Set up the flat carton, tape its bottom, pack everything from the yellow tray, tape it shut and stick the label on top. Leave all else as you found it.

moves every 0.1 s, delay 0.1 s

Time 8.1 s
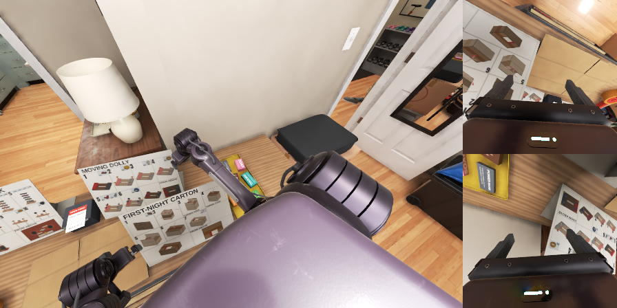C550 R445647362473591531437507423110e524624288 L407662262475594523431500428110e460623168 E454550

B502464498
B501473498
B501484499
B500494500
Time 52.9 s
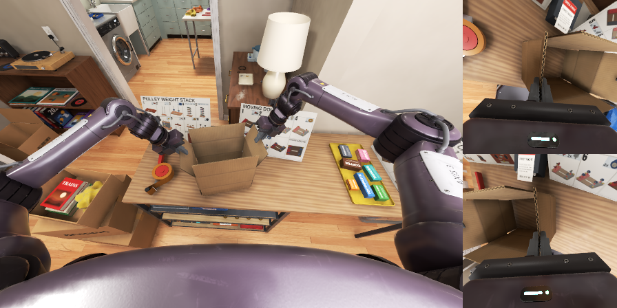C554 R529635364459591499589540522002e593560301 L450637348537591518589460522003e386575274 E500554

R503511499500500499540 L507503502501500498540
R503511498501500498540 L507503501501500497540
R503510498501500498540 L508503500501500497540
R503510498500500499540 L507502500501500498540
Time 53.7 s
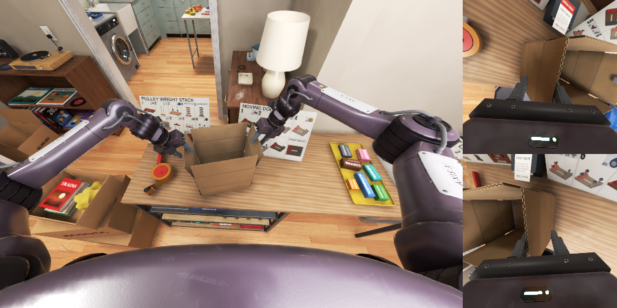C555 R528637363460592499589539522045e592561299 L451637347538590518588458521050e385575272 E500554

R501500499
L501500499
hold
R502494499 L500494498
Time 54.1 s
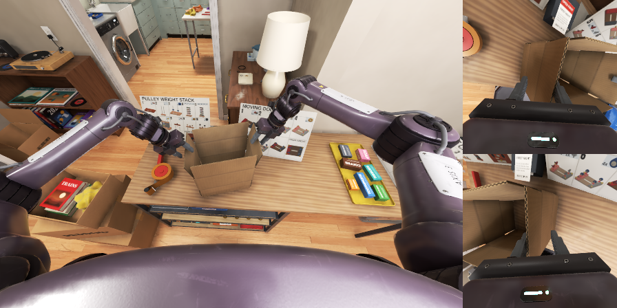C555 R529637363460592499589539522045e593561300 L451637347539590519588458521050e385575272 E500554

R504485498 L498485497
R506473498e502485501 L495474497e497488502
R507465498e503475500 L494465495e494478502
R507468497500507501500e508477496 L494468494502499499500e491478497
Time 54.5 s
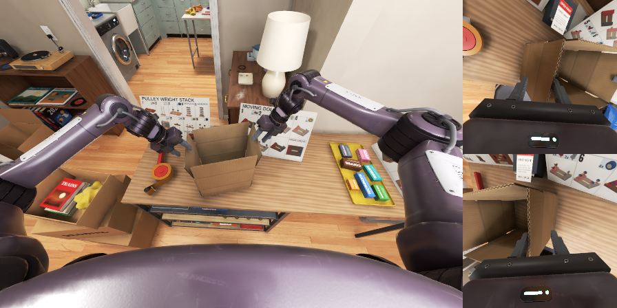C555 R530629363460592499589539522045e595554299 L450630346539590519588458521050e382569271 E500554

R505479494499515502500e515490491 L496478493505499497500e489485488
R504483492498525503500 L493482483504500496500
R504482491497535505500 L488480471
R505481492498539507500 L488482470498501501500
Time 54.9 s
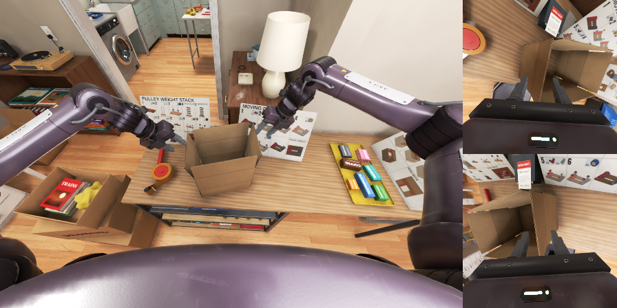C555 R532619361459591510591542495045e605553291 L446619341542588523586453520050e376562261 E500554

R505481494500539510500 L492487476495501503500
R504482497500539513500 L496493487495500503500
R505483498500538514500
R505484499500537516500
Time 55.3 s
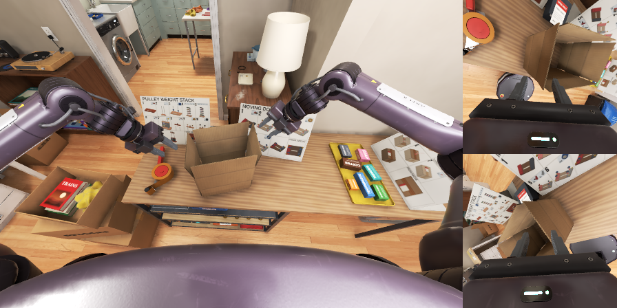C554 R534611360458584534564555446045e616557281 L443615333539590519588457522050e375560260 E500554

R505484498498537518500
R506485497496536519500
R507486497495535520500
R508487498493535520500
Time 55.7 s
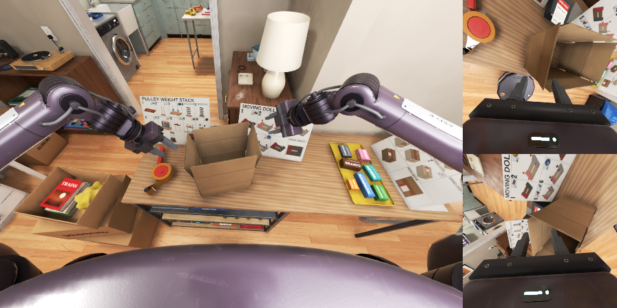C555 R537605359461574554509562422045e621559273 L443615333539590518588458522050e375560260 E500554

R510490499492534520500
R511493501490534521500
R512497502489533520500
R513500503488533519500
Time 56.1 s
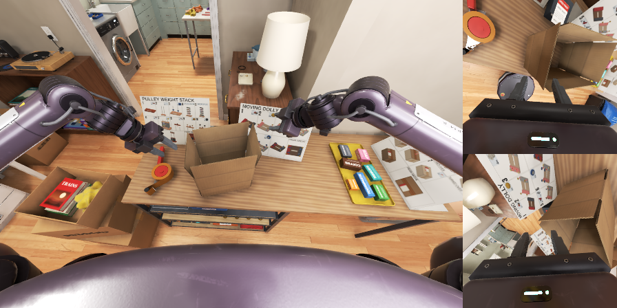C555 R541601360470572563450544425045e622560272 L443615333539590518588458522050e375560260 E500554

R512503502486534518500e492498514
R511506502485534518500e489495517
R510507503486534517500e489498518 Le501497502
R510509503486534517500e488502517
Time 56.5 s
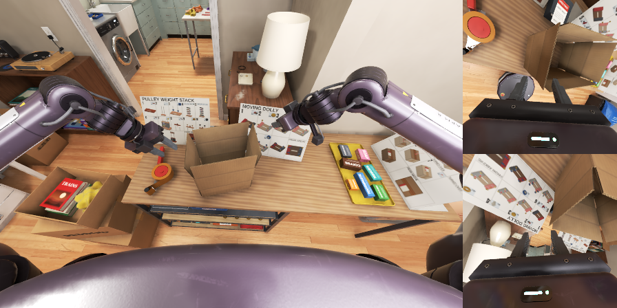C555 R546603361481578559411512456045e618559278 L443615333539590518588458522050e375560260 E500554

R509510502486534517500e488497516
R509512501483533511500e482482524
R510513500478531503500e472470535
R509512499478526497500e464461536 Le501501503
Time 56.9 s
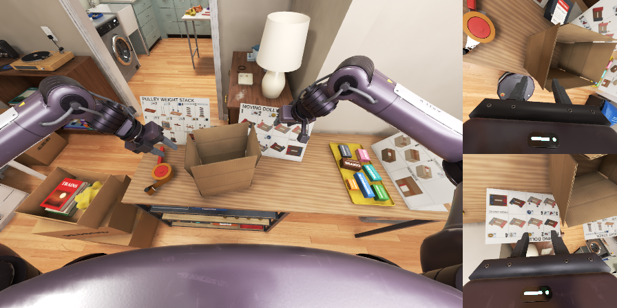C555 R550609363492589545401488506045e610553288 L443615333539590518588458522050e374560260 E500554

R507509498481520494500e462456530
R506503499488512494500e470466519
R505499498496505497500e486486508
Re497499502
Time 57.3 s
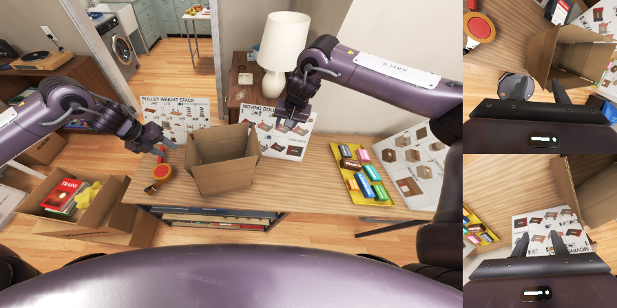C555 R554611363509597523406501533045e600538295 L443615333539590518588457522050e375559259 E500554

hold
hold
hold
R499500500
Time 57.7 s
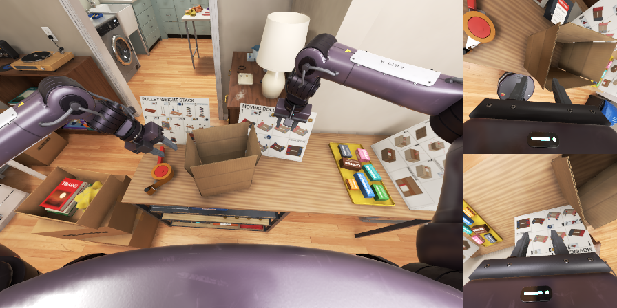C555 R554612363508597523406500533045e599539295 L443615333539590518588458522050e374559260 E500554

L501500500
R500500499
R501500498
hold
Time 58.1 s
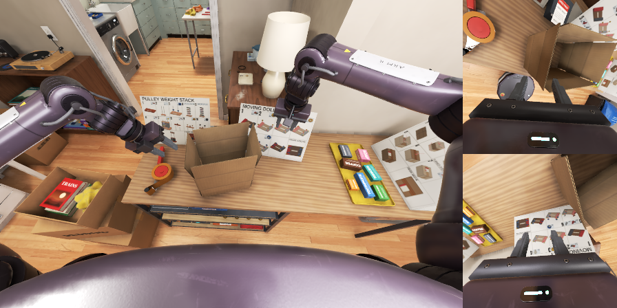C555 R554612363508597523406500533045e600539295 L443615333539590518588457522050e375559260 E500554

hold
B500501501
B502506505
B504514511
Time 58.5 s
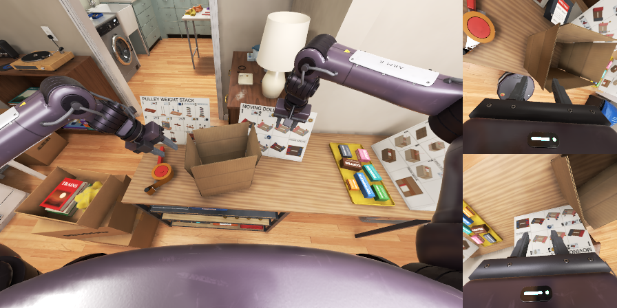C555 R553612363508597523406500533045e598539296 L443615334539590518588458522050e374559260 E500554

B507523518
R495499500 B509531524
B512539530
B513546535
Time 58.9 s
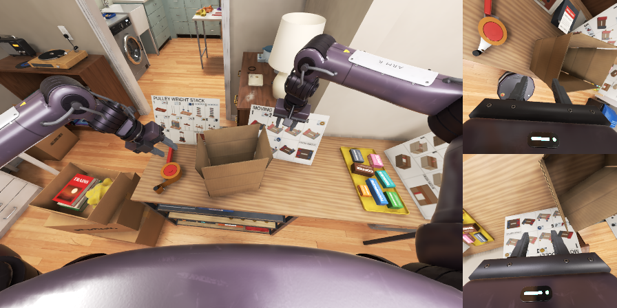C555 R553612363508597523406500533045e594539298 L442615334539590518588458522050e370559259 E500554

B514551539
B515554543
B516557545
B516559546
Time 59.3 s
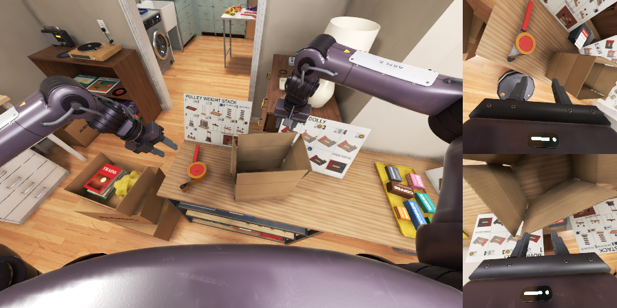C555 R553612363508597523406500533045e594539298 L443615333539590518588458522050e370559258 E500554

B516559546
B515558546
B515556543
B514551540
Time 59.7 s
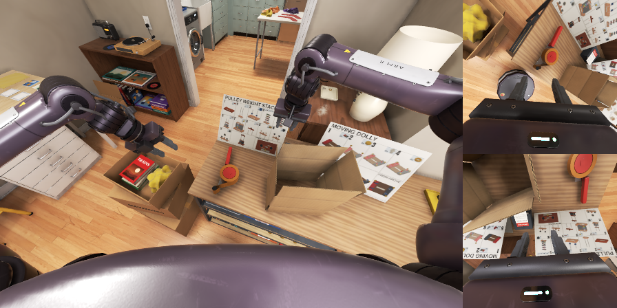C555 R554612362509597523406500533045e596539297 L443615333539590518588457522050e372559258 E500554

B513546536
B511540532
B510533526
L503499498 B508525520
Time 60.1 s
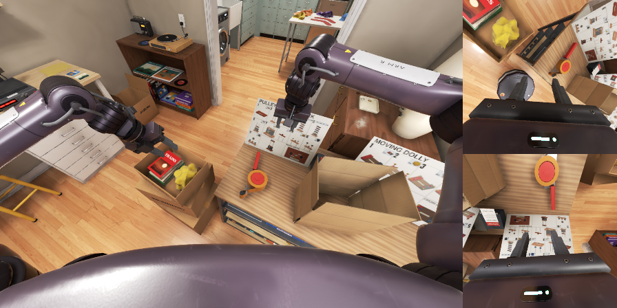C555 R554612362509597523406501533045e599539296 L444615333539590518588457522050e374559259 E500554

B505516513
B502508506
hold
hold
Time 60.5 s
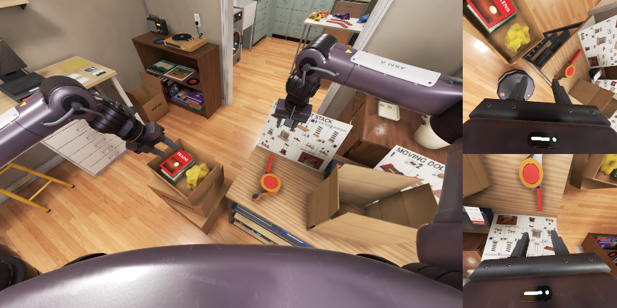C555 R555612362509597523406501533045e602539294 L444615333539590518588457522050e376559260 E500554

hold
hold
hold
hold
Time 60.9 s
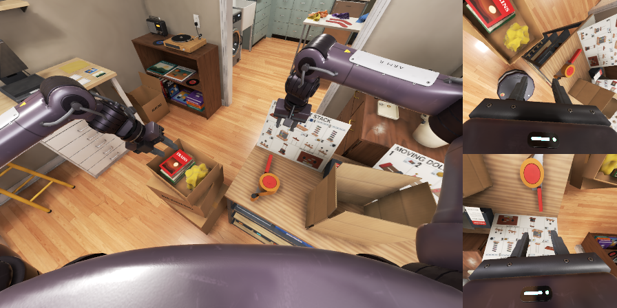C555 R553612363508597523406500533045e599539296 L443615334539590518588458522050e374559260 E500554

hold
hold
hold
R501510500503500503500e505503497
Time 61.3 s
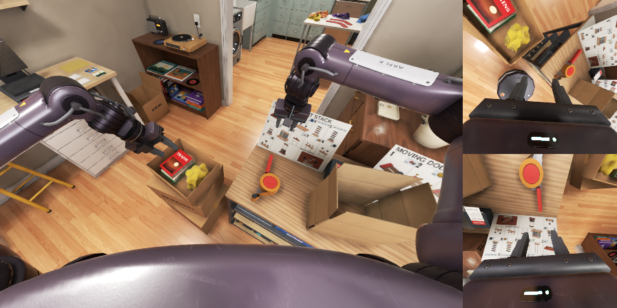C555 R554612363508597523406500533045e600539295 L443615333539590518588457522050e375559260 E500554

R499524501505499505500e510507494
R501542500501500502500e500513502
R502556500497501498500e487521512
R501562502497500497500e484530514
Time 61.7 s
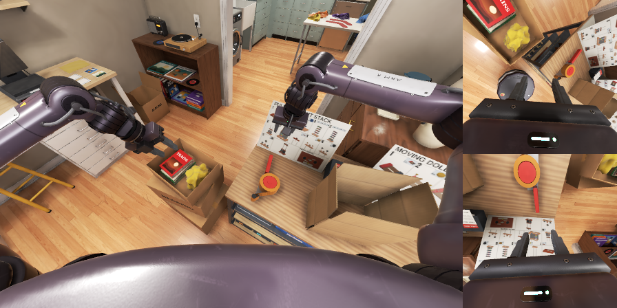C554 R553626364506597525406497533045e599545296 L443615334539590518588458522050e375559260 E500554

R500562502499500498500e486531510
R501562500500500499500
R501561500
R501562499
